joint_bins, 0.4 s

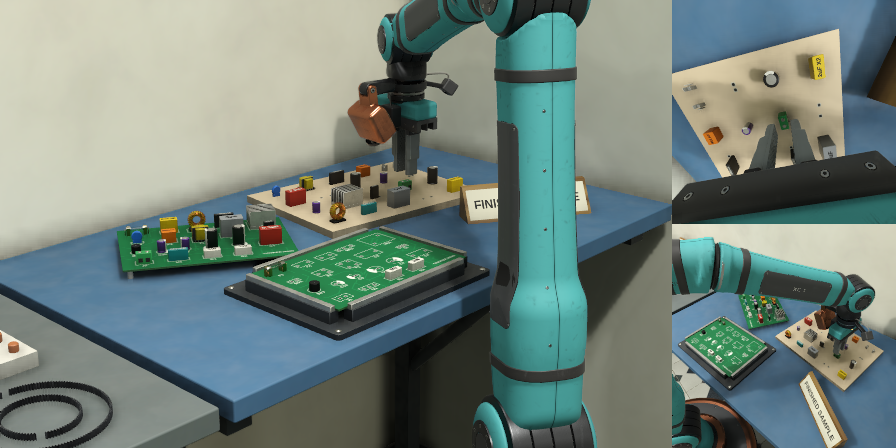R joints 37 2 109 0 69 -114, 538 -354 57, 0 0 -100, -98 22 0, 20. Base. Camera -585 1161 601, 61 -72 -33, -77 -64 -1

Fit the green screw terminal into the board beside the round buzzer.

128 130 133 128 122 128 47 128 128 128
